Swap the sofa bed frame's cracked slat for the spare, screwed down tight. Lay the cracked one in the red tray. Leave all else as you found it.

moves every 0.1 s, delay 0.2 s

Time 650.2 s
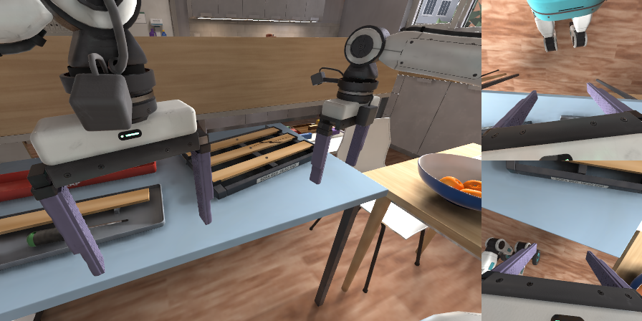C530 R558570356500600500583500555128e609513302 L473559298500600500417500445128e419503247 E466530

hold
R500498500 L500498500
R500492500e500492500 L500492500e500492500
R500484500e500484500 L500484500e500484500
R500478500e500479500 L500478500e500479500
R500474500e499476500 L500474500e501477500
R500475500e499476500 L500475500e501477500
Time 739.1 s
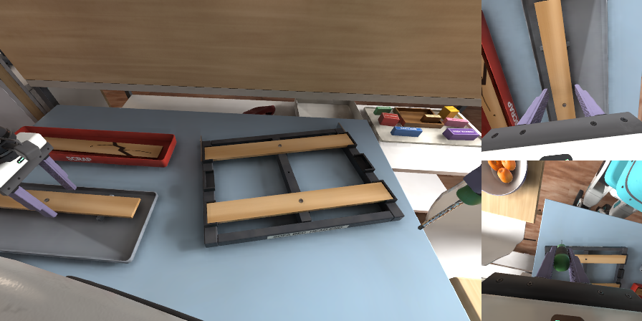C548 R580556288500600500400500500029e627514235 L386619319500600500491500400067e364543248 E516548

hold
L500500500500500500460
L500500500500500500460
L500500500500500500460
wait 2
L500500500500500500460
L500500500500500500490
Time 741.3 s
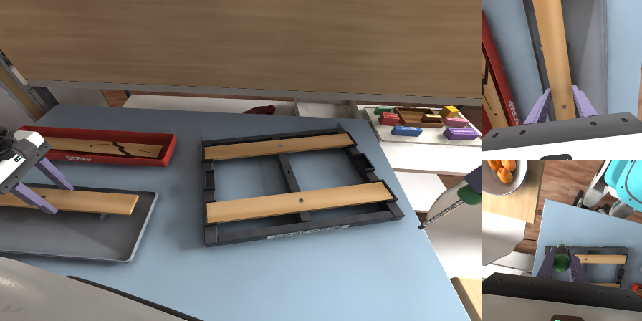C548 R580555288500600500400500500029e627514235 L386613319500600500491500400052e364544247 E516548

L532477505500498500500
L547489508
L557497509499498500500
L561500510500498500500
L561500510500498499500
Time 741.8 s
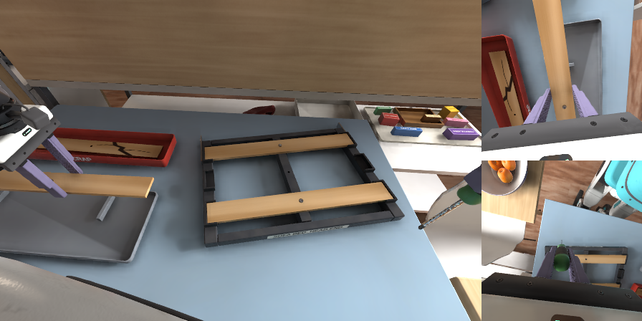C548 R580555288500600500400500500029e627514235 L406602322499600500494500400052e366539260 E516548

L561500510500498499500
L562500510500498499500e525480549
L561499510501498499500e531477548
L560499510501498499500e534481545
L561499510500498500500e540486545
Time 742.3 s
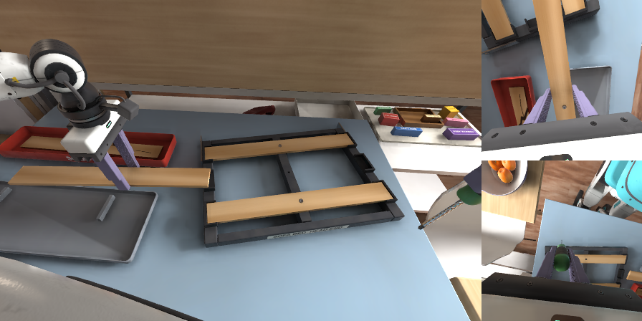C548 R580556288500600500400500500029e627514235 L440602328499600500499500400052e378529286 E516548

L561499511500497500500e546488543
L561500511e547490537
L561500510501498499500e550492532
L561499510501498499500e553494528
L561499511501498499500e556497524
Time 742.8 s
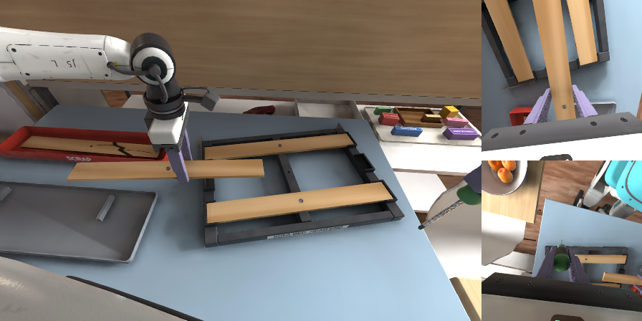C548 R580556288500600500400500500029e627514235 L473602333499600499503499400052e404522308 E516548

L561499511501498499500e556499519
L560500510500497499500e557501514
L561499511
L561499511501498500500
L560499512502498500500
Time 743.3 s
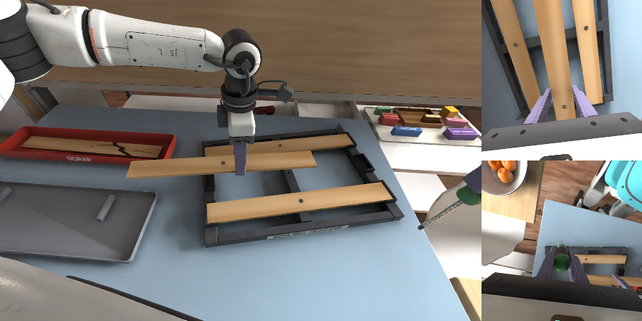C548 R580556288500600500400500500029e627514235 L507603338499600499508499400052e436522318 E516548

L559499511501498499500
L556499511501498499500
L553500511501498499500
L542506509501498500500
L528514507
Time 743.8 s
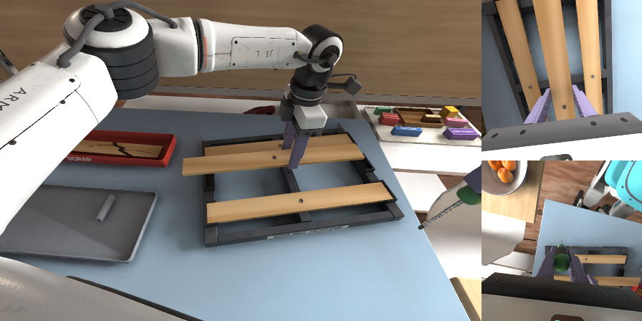C548 R580556288500600500400500500029e627514235 L539603343500600499512499401052e471528313 E516548

L514518505
L504518504
L500513503
hold
L499500500
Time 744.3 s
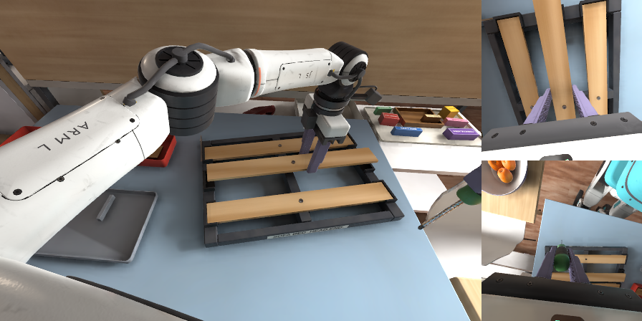C548 R580556288500600500400500500029e627514235 L547611345500600499513499401052e483535307 E516548

hold
hold
hold
L500499501501500500500
L500500502506500500500
L501501503512500500500
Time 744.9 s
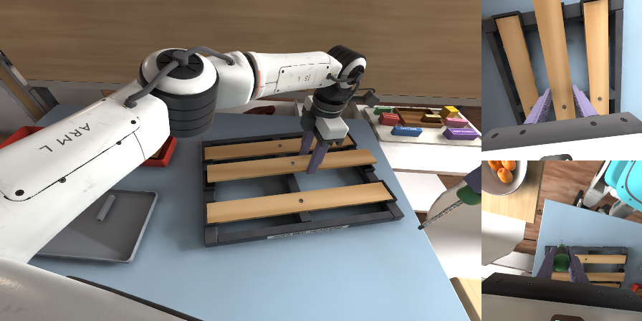C548 R580556288500600500400500500029e627514235 L547611345500600500513500401052e482535308 E516548

L500501502514500500500
L500501500512500501500
L500502499507500501500
L499503499
L497503500
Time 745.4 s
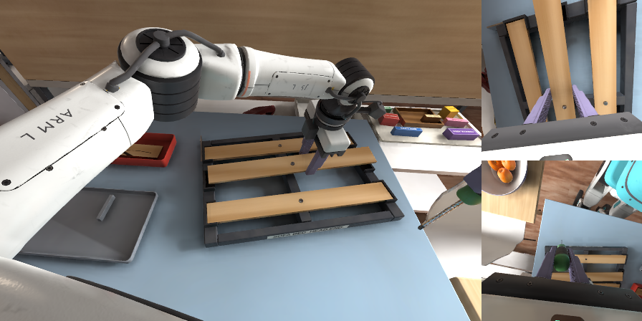C548 R580556288500600500400500500029e627514235 L547612346499598520513520403052e477530310 E516548

L496502500
L494500499
L494500499
L496502499500500501500
L499504499500499502500
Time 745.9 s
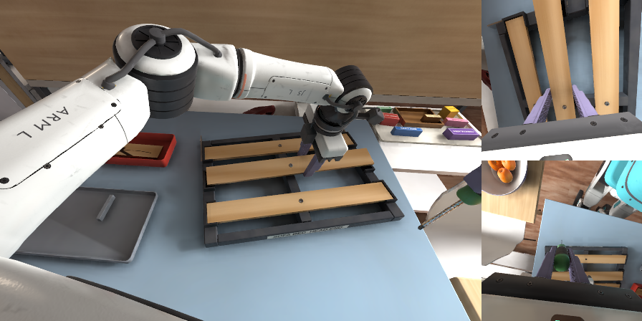C548 R580556288500600500400500500029e627514235 L545613345499598521513521403052e475530311 E516548

L500504498
L500501496
L501500495499500500500
L501500495497500500500
L502502496493500499500
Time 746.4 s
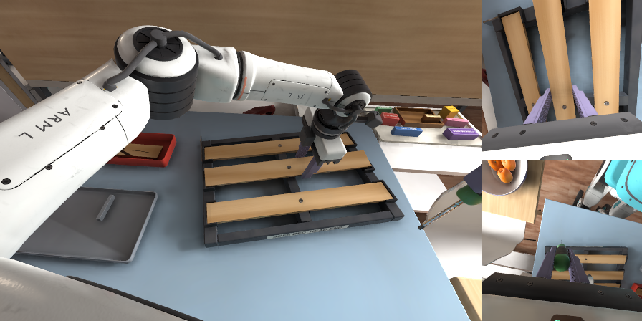C548 R580556288500600500400500500029e627514235 L545615344498598521513521403052e476531311 E516548

L501503498489500498500
L501504498487500498500
L502505499489499499500
L502505500494499499500
L501504501
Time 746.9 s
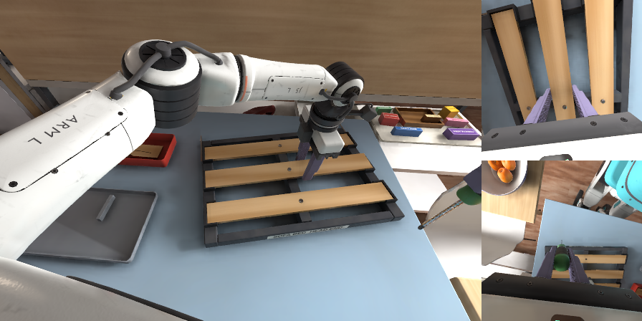C548 R580556288500600500400500500029e627514235 L545616343500600503513503401052e479536310 E516548

L500502501500500500500
hold
hold
L500500500
L500500500500500500500
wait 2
L500500500500500500516
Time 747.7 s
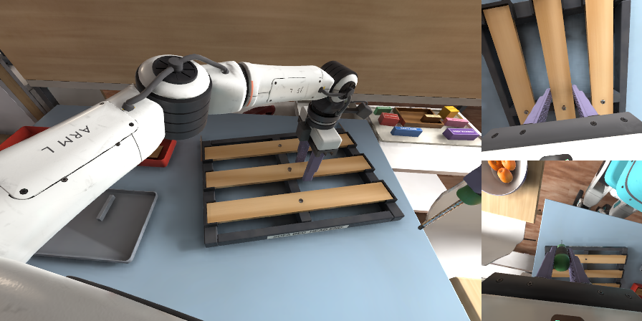C548 R580556288500600500400500500029e627514235 L545618344500600500513500401052e480538309 E516548

hold
hold
hold
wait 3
L500492500
L500483500
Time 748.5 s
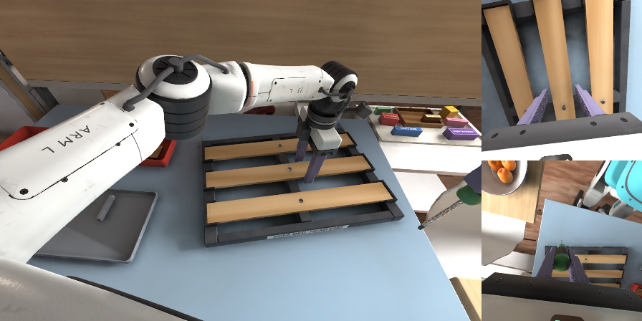C548 R580556288500600500400500500029e627514235 L545618344500600500513500401068e480538309 E516548

L500477501
L499478500
R496501505 L497485499500497499500
R490502511500499500500 L494494499500492497495
R481505523500498500500 L488500499500483494500
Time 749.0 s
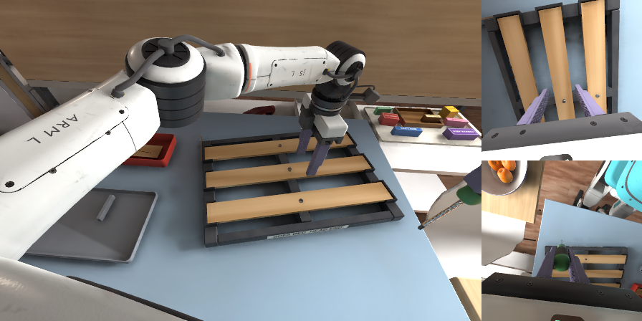C548 R579556288500600500400500500029e626514236 L545608344500600500515500401068e477532310 E516548

R472507534500498500500 L483501498500475492490
R466509541500498500500 L478500497498469490500
R463509545501497500500e468494542 L474500496496465488492
R463509546501497500500e464494540 L473500496495463487500
R463509546501497500500e461498539 L473499495493463487495
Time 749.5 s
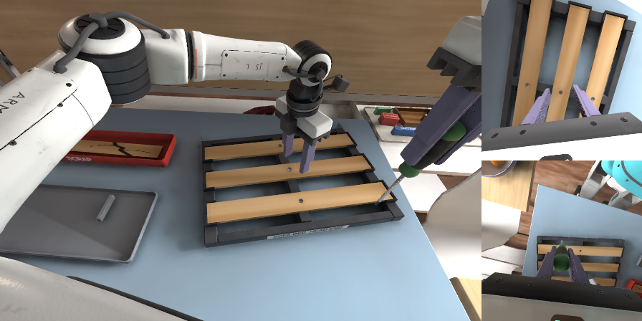C548 R564560307500600499400500495029e614512255 L535608342516599503559492420054e453528318 E516548

R463510545500497500500e457501537 L474499495491463487500
R463510546501497500500e453502534 L474500496490464487495
R463510546501497500500e449504531 L473500496488465487500
R464509544501497500500e446506527 L474499496487466487497
R472514534501497500500e457509519 L475499496486469487500
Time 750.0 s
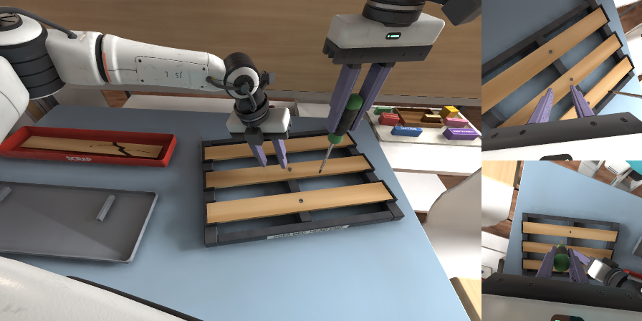C548 R544565332500600498401500490029e589512275 L520607340538592506591464478044e424529317 E516548

R483520522e475511511 L478499496486472488500
R493521511e492510505 L484499497489479492500
R499518503 L490500498493488495500
R501511500 L495500499497494497500
R501504500 L499500500499498499500
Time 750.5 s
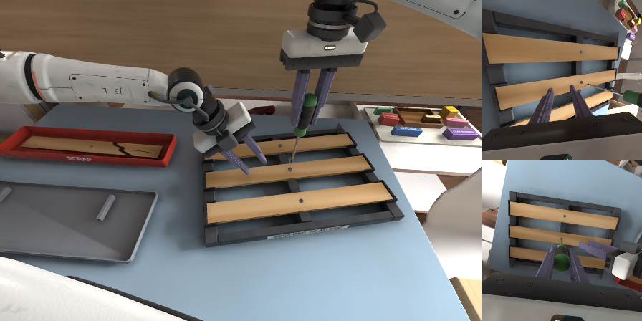C548 R535575342500600498401500487029e576517281 L510607339552585508581448528041e405532311 E516548

R500500500
hold
hold
R500503499500498500500
R500508499500496499500
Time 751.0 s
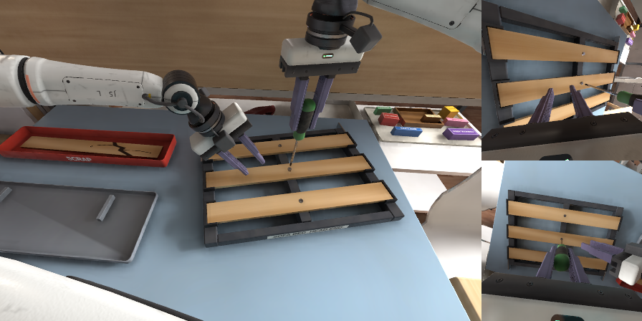C548 R535576342500600498401500487029e577518281 L510607339552585508580448529041e405532310 E516548

R500510500500497499500
R500509500
R500507500
R500506500500501500500
R500505500500516500500
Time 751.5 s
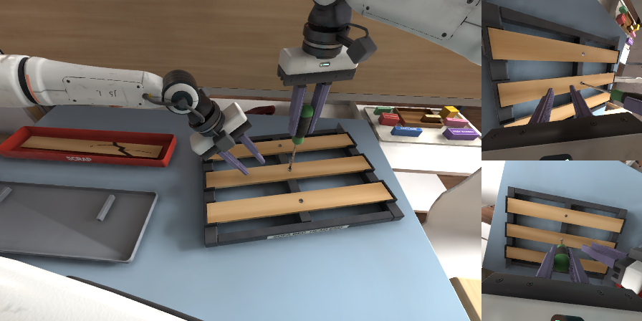C548 R535580342501600499401501483029e577520282 L510607339552585508580448529041e405532311 E516548

R500504500500535500500
R500503500500545500500
R500503500500547500500
R500503500499548500500
R500503500499548500500
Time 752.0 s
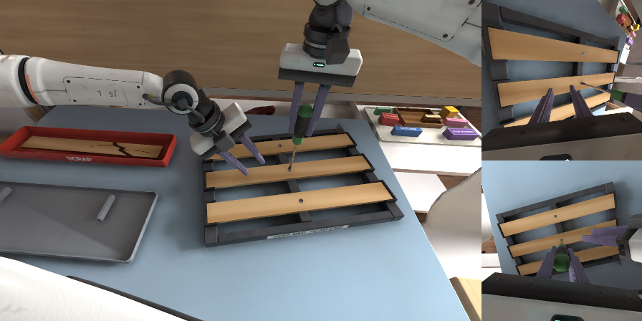C548 R535580342500600499409501542029e578520282 L510607339552585508580448529041e405532310 E516548

R500503499500547500500
R500502499500547500500
R500502500499548500500
R500502500499548500500
R500502499499548500500
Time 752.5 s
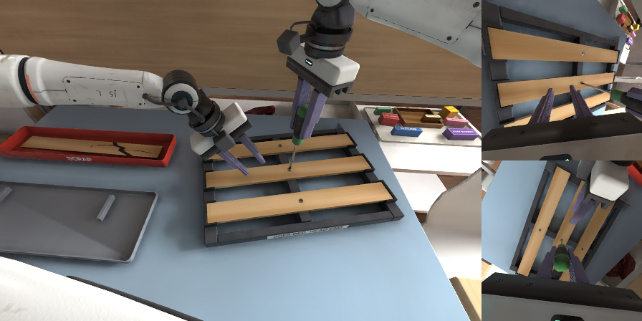C548 R535580342499600500476500597029e579521281 L510607339552585508580448529041e405532310 E516548

R500503499499548500500
R500503500499548501500
R500503500499547501500
R500503499499547500500
R499503499499548500500
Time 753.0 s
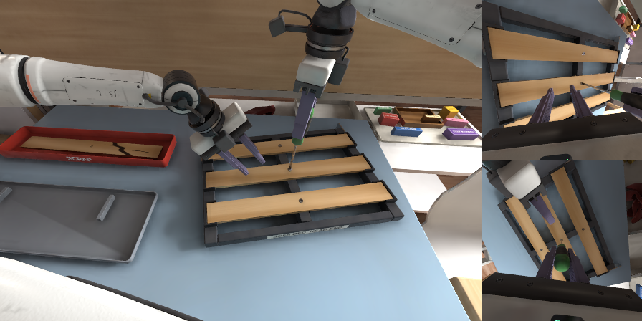C548 R535580342498600501561500579029e580521281 L510607339552585508580448529041e405532310 E516548

R500503499499548501500
R500504500499548501500
R500504500499548501500
R499503499500547500500
R499503499500547501500
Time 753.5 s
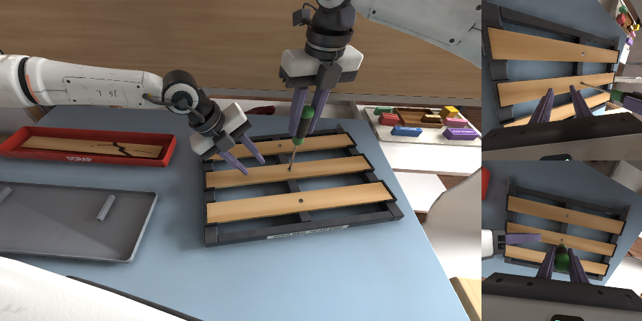C548 R535580343500600502600500502029e580521281 L510607339552585508580448529041e405532311 E516548

R500504500500548501500
R500504500499548501500
R500503500500548501500
R500503500500548501500
R500503500500547501500
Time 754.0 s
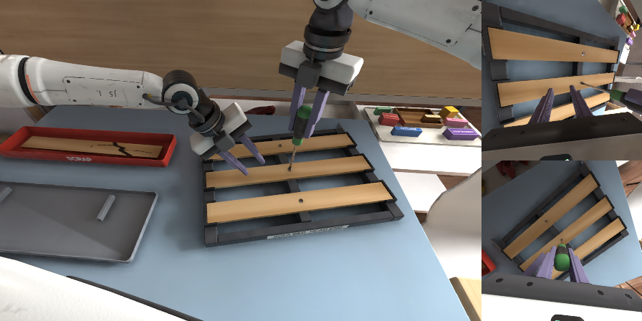C548 R535580342501600502564501424029e579521281 L510607339552585508580448529041e405532310 E516548

R499503500500547501500
R499503500500542500500
R499503500500524500500
R500503500500508501500
hold
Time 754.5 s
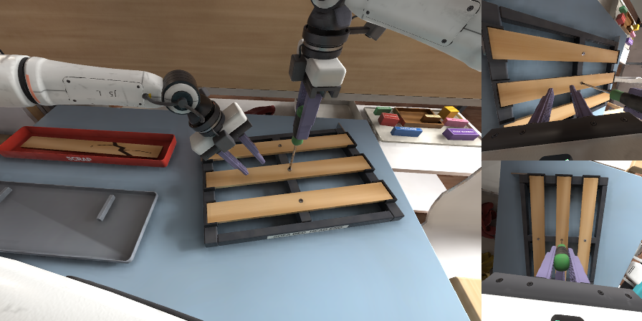C548 R535580342502600501497501400029e578521282 L510607339552585508580448529041e405532310 E516548

hold
R499499500
R499494500500496500500
R499493500500475500500e499494499
R500495500500453500500e501496499
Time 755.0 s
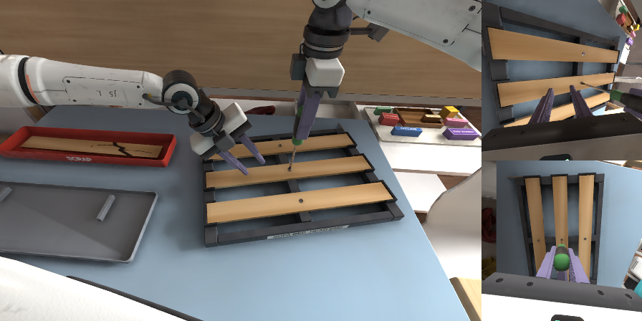C548 R535579342502600501498501400029e578521281 L510607339552585508580448529041e405532310 E516548

R500498500500443500500e502501500
R500499500500441500500
R500499500500441500500
R500500500500441500500e501500500
R500500500500441500500
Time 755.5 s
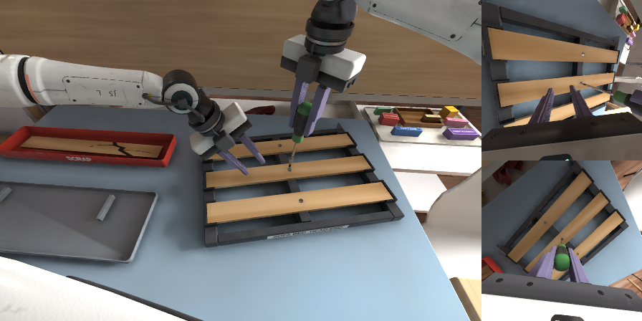C548 R535578342500600502584501445029e580522281 L510607339552585508580448529041e405532310 E516548

R500499500500441499500
R500500500500441499500
R499500500500441500500
R500499500500441500500e499500500
R500500500500441500500
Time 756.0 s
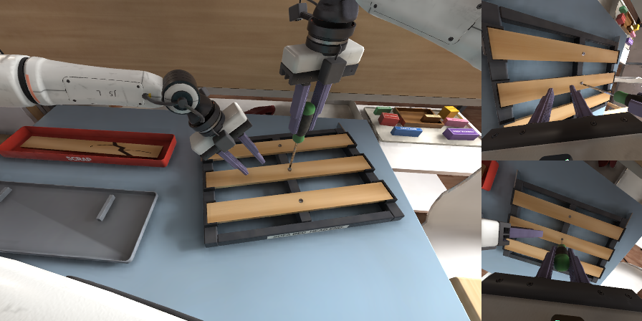C548 R535578342498600501586501551029e579523282 L510607339552585508580448529041e405532310 E516548

R500499500500441500500
R500500500500441500500e498499500
R500500500501440500500
R500499500501440500500
R500500499500441500500
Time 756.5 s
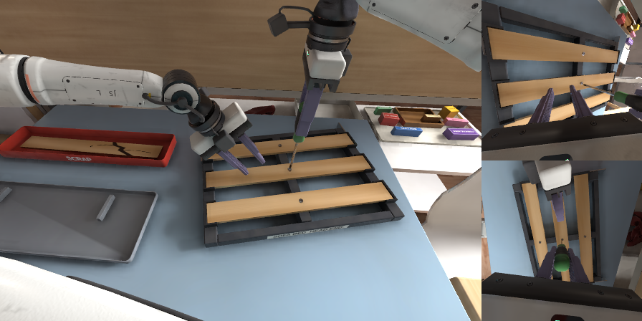C548 R535578342498600499491501600029e578523282 L510607339552585508580448529041e405532310 E516548

R500500499500441500500
R500499500500441500500e498499500
R500499500500441500500
R500499501501441500500
R501500500500445500500e499498500
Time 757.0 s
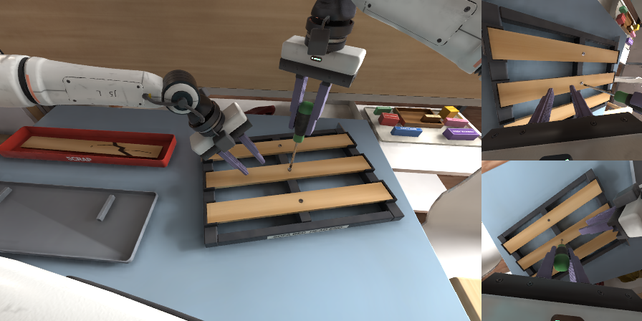C548 R535578342500600498407501536029e577524282 L510607339552585508580448529041e405532310 E516548

R501500500500466500500
R500499500500488500500
hold
R500500500500500500500
hold
